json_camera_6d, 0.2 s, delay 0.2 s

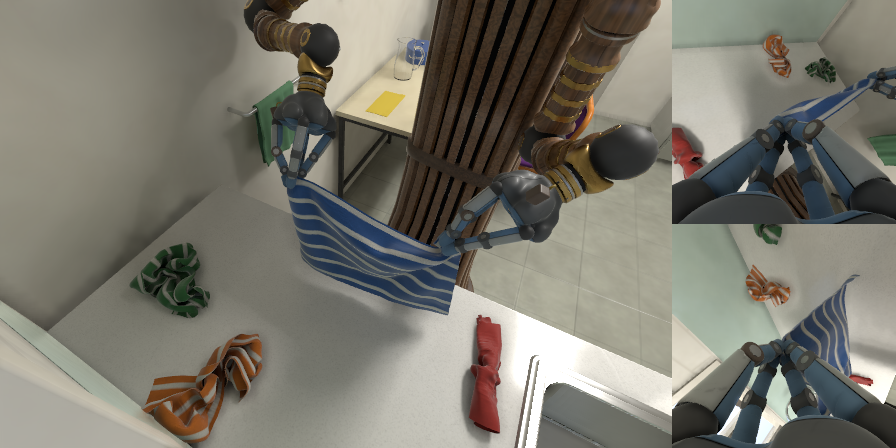R -89 -96 726, -20 98 7, 98 19 9, 0, tips 0 -11 182, 10 1 184, -2 7 182, -12 -5 182. L 209 34 613, -79 50 36, -62 -62 -48, 0, tips 0 8 180, 9 -1 183, -5 -10 183, -13 1 184. Camera 1701, 0 -67 -75
{"right": {"position": [-0.089, -0.096, 0.726], "rotation": [-0.071, -0.082, 0.994, 0.978, 0.193, 0.085], "gripper": 0.000, "thumb": [0.000, -0.011, 0.182], "index": [0.010, 0.001, 0.184], "middle": [-0.002, 0.007, 0.182], "ring": [-0.012, -0.005, 0.182]}, "left": {"position": [0.209, 0.034, 0.613], "rotation": [0.016, 0.599, -0.801, -0.616, -0.624, -0.480], "gripper": 0.000, "thumb": [0.000, 0.008, 0.180], "index": [0.009, -0.001, 0.183], "middle": [-0.005, -0.010, 0.183], "ring": [-0.013, 0.001, 0.184]}}

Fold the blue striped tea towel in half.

{"right": {"position": [-0.089, -0.096, 0.726], "rotation": [-0.072, -0.082, 0.994, 0.977, 0.193, 0.087], "gripper": 0.000, "thumb": [0.000, 0.015, 0.165], "index": [-0.029, 0.000, 0.158], "middle": [0.000, -0.030, 0.158], "ring": [0.024, 0.000, 0.157]}, "left": {"position": [0.209, 0.034, 0.613], "rotation": [0.016, 0.598, -0.801, -0.616, -0.625, -0.479], "gripper": 0.000, "thumb": [0.000, -0.016, 0.165], "index": [-0.031, 0.000, 0.158], "middle": [0.000, 0.028, 0.157], "ring": [0.028, 0.000, 0.157]}}
